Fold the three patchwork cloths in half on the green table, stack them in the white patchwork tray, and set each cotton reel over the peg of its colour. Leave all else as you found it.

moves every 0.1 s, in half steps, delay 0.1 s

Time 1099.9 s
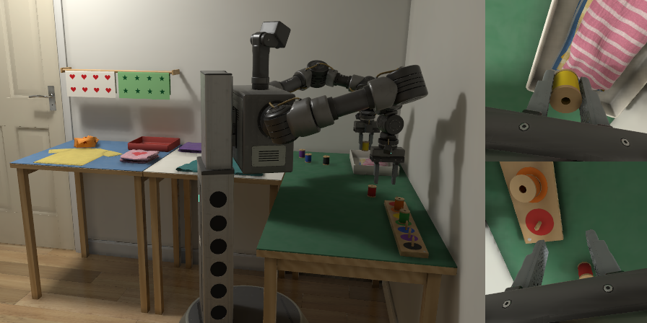C514 R628624644500600500400500507049e621532590 L642621766500600500600500500031e584536780

R493500577501496499500
R493504577e501500574
R495508575501496501500e499502574
R494520573
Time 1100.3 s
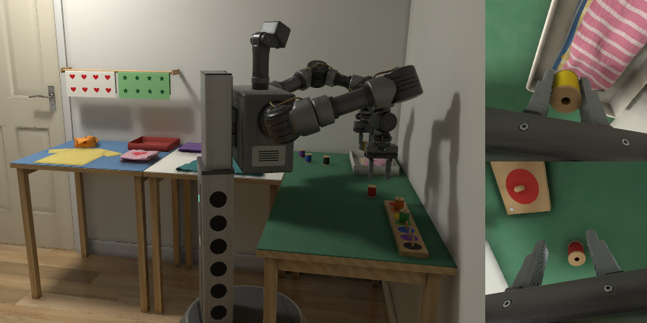C514 R627624659500600500400500504049e622532604 L642621766500600500600500500031e584536780

R494532564
R494536548
R496528534
R498516517
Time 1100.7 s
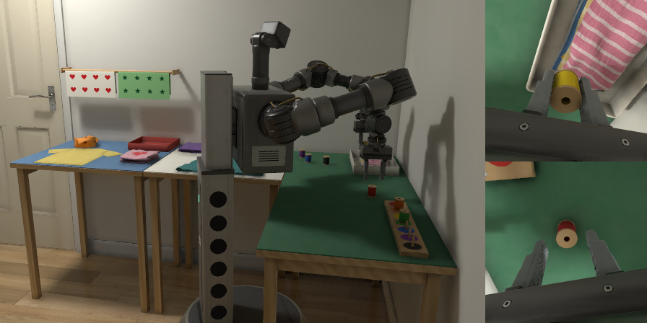C514 R626629670499600500400499503049e622536613 L642621766500600500600500500031e584536780

hold
hold
hold
R501508499
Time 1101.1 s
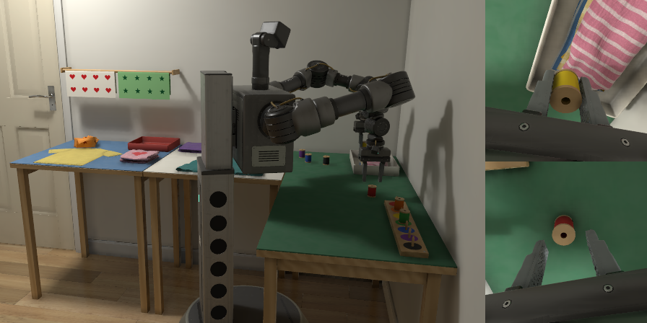C514 R626631672499600501400499503049e622538615 L642621766500600500600500500031e584536780

R501516499
R501526499499500499500
R503530500
R501534501
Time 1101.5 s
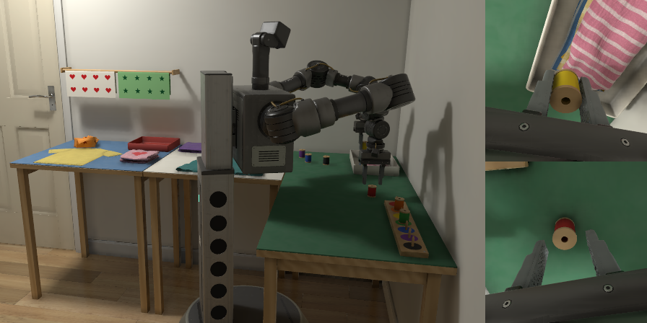C514 R626635672500600500400500503049e623540616 L642621766500600500600500500031e584536780

R500536500
R499536499
R501536499
R501530499
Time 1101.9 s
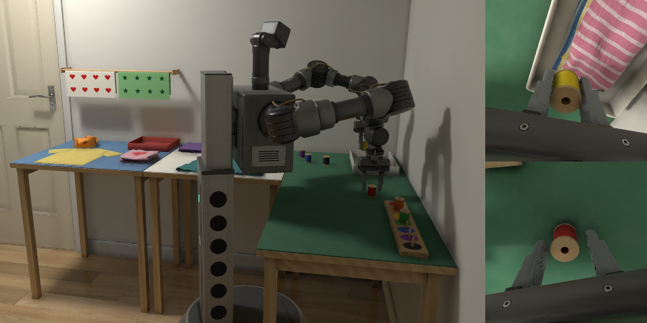C514 R626641672500600500400500503049e624544617 L642621766500600500600500500031e584536780

R500520500
R500510500
hold
hold
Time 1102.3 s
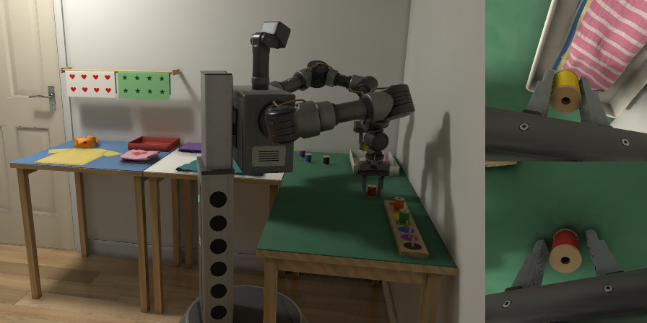C514 R627645672500600500400500503049e624548618 L642621766500600500600500500031e584536780

hold
R499500499500500500472
hold
hold
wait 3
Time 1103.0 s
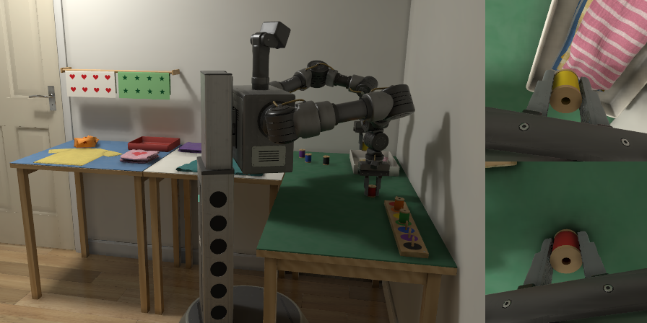C514 R627645672500600500400500503030e624548617 L642621766500600500600500500031e584536780

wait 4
R500486500
R501472499
R501456496e494462492
R502448494
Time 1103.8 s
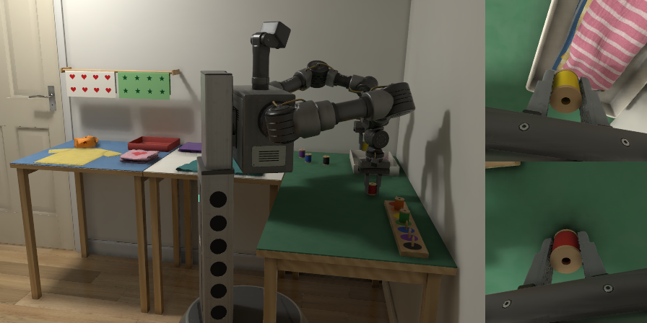C514 R627641671500600500400500503030e624545617 L642621766500600500600500500031e584536780

R502440491
R504440490500502500500
R507446480
R512456468500504500500
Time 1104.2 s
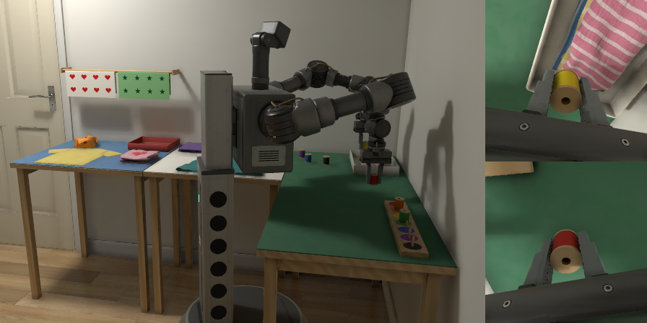C514 R628630669500600500400500504030e622536613 L642621766500600500600500500031e584536780

R516470455500504500500
R520484448500506500500
R521494444500506500500
R522500442500506500500e500494449
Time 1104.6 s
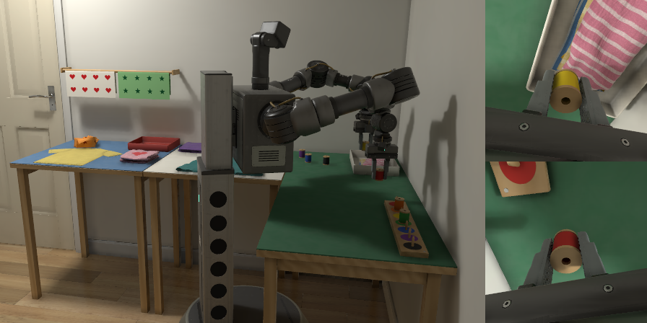C514 R630626661500600500400500507030e622534606 L642621766500600500600500500031e584536780

R522500442500506500500
R522500442500506500500
R521500444500506500500
R521502444500506500500
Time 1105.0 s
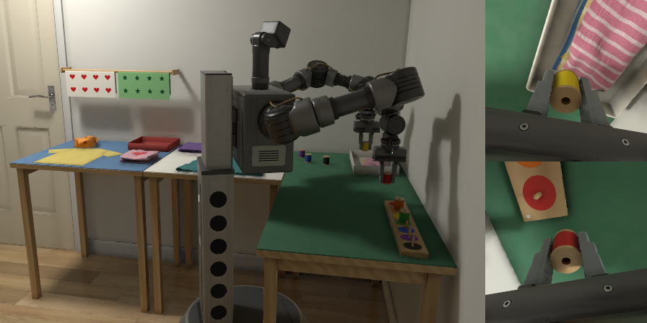C514 R634626651500600500401500511030e622533596 L642621766500600500600500500031e584536780

R522506445500506500500
R521510446
R516514458
R511516472
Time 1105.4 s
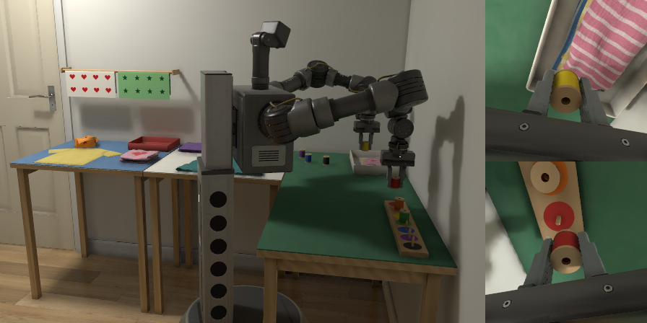C514 R639628639500600501401500514030e621535585 L642621766500600500600500500031e584536780

R506510487
hold
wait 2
R500502500
R500504500
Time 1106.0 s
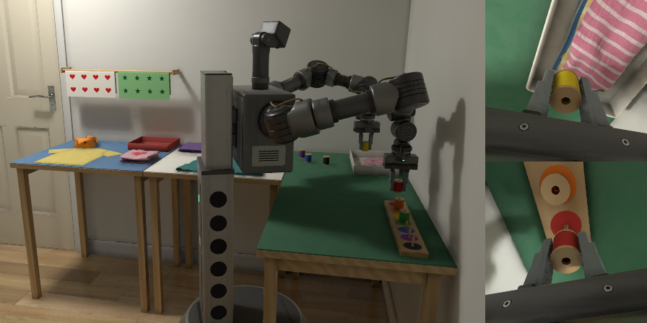C514 R640629637500600500401500514030e621536584 L642621766500600500600500500031e584536780

R500508500
R500510500500502500500
R500512500
R500512500
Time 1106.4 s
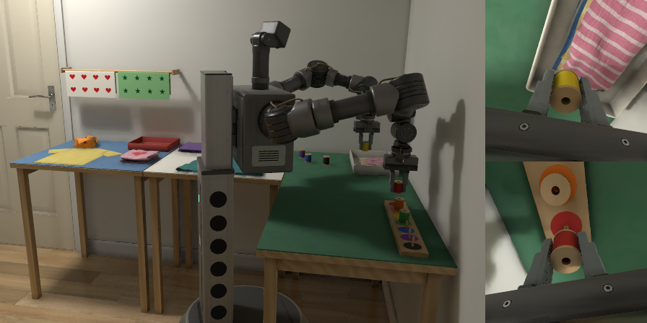C514 R640631637500600500401500515030e622538584 L642621766500600500600500500031e584536780

R500512500
R500512500
R499514499e502504507
R500514497
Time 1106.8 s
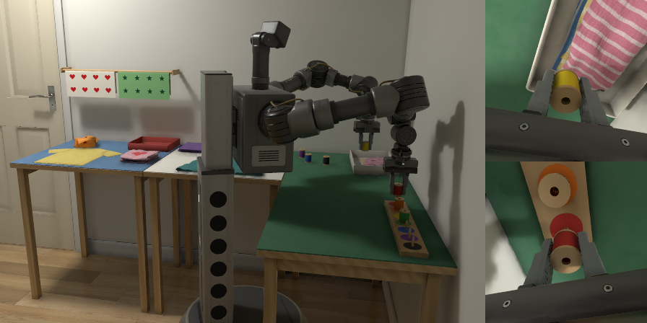C514 R640633638500600500401500515030e622539584 L642621766500600500600500500031e584536780

R500512497
R500512500500500500500
R500512500
R500514500
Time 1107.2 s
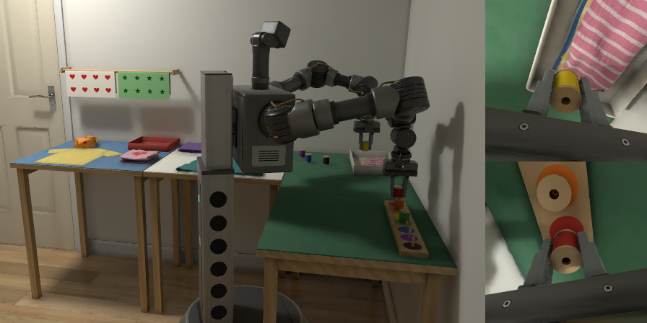C514 R640635637500600500401500515030e623540584 L642621766500600500600500500031e584536780

R500512500
R499512501
R500512500
R500512500
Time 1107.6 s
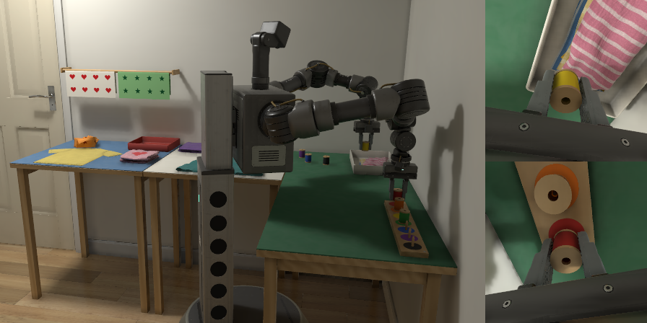C514 R640638637500600500401500515030e623542585 L642621766500600500600500500031e584536780

R500514500
R500514500
R500512500
R500508500
